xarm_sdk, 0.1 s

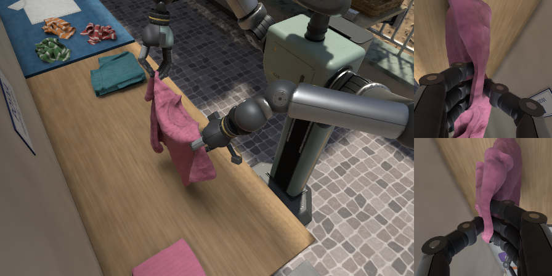R 586 -151 1339, 35 21 -91, -92 24 -30, 0, tips 0 -5 142, 23 11 147, 0 11 146, -23 11 147. L 585 93 1238, 34 -51 -79, 94 16 30, 0, tips 0 6 142, 23 -11 147, 0 -11 145, -23 -11 146. Base. Camera 842 546 1898, -34 -54 -77, -84 55 -1
right.set_servo_cartesian([586.0, -151.5, 1339.3, -161.6, 16.1, -99.2])
right.set_gripper_position(0)
right.move_thumb(0.0, -5.4, 141.9)
right.move_index(23.0, 11.0, 146.7)
right.move_middle(0.0, 10.8, 145.5)
right.move_ring(-23.0, 11.4, 146.6)
left.set_servo_cartesian([585.1, 93.0, 1237.6, 159.3, 32.5, 88.2])
left.set_gripper_position(0)
left.move_thumb(0.0, 5.6, 142.0)
left.move_index(23.0, -11.3, 147.1)
left.move_middle(0.0, -10.6, 145.3)
left.move_ring(-23.0, -11.5, 146.4)
base.move(0.0, 0.0, 0.0)

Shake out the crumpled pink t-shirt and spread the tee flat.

right.set_servo_cartesian([585.7, -157.2, 1335.5, -161.4, 15.4, -96.1])
right.move_thumb(0.0, 3.6, 137.3)
right.move_index(23.0, 11.3, 146.8)
right.move_middle(0.0, -3.7, 138.6)
right.move_ring(-23.0, 11.1, 146.5)
left.set_servo_cartesian([584.8, 95.0, 1255.4, 159.2, 27.3, 87.7])
left.move_thumb(0.0, -3.9, 137.1)
left.move_index(23.0, -11.4, 147.0)
left.move_middle(0.0, 3.1, 139.1)
left.move_ring(-23.0, -11.8, 146.7)
